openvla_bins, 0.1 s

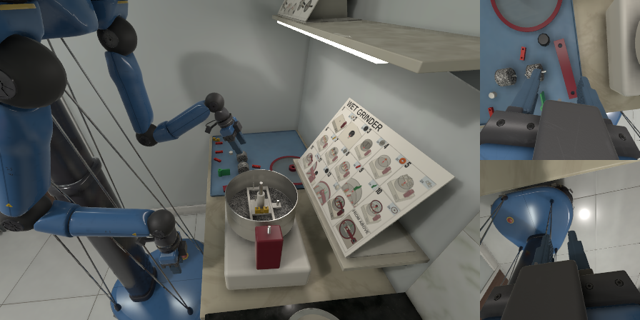R -211 355 743, 3 80 59, 8 59 -80, 26. L 3 -60 963, 45 71 54, -24 67 -70, 57. Base. Camera 758, -4 -80 -59

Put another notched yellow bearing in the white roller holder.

128 128 128 128 128 128 69 125 121 149 120 108 109 155 128 128 128
